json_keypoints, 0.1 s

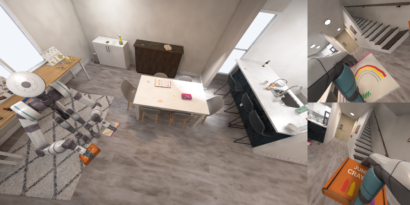R 736 -176 284, 32 13 -94, 95 -9 31, 119, tips 22 -20 148, 30 137 149, 6 135 153. L 737 170 282, 31 14 -94, -94 -8 -33, 119, tips 23 26 145, 30 -139 148, 6 -138 152. Base. Camera 1418 -97 1660, -23 56 -79, 88 48 8
{"right": {"points": [697.6, -191.5, 396.8, 670.4, -169.9, 262.5, 801.9, -183.0, 305.7], "thumb": [21.5, -20.2, 148.0], "index": [29.7, 136.8, 149.2], "middle": [6.1, 135.4, 153.1]}, "left": {"points": [699.3, 153.6, 395.1, 671.5, 164.6, 259.7, 802.4, 176.2, 305.1], "thumb": [22.7, 25.8, 144.7], "index": [30.3, -138.6, 148.4], "middle": [6.3, -138.3, 152.3]}, "base": [0.0, 0.0, 0.000]}

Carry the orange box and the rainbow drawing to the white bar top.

{"right": {"points": [696.2, -190.4, 398.2, 669.5, -168.8, 263.9, 800.7, -181.9, 307.5], "thumb": [19.9, -10.1, 150.0], "index": [29.4, 124.9, 153.2], "middle": [6.2, 122.9, 155.3]}, "left": {"points": [698.3, 154.6, 396.0, 670.6, 165.7, 260.6, 801.4, 177.3, 306.1], "thumb": [20.0, 17.7, 146.7], "index": [29.3, -122.8, 153.3], "middle": [6.0, -122.6, 155.2]}, "base": [47.7, -14.2, 0.098]}
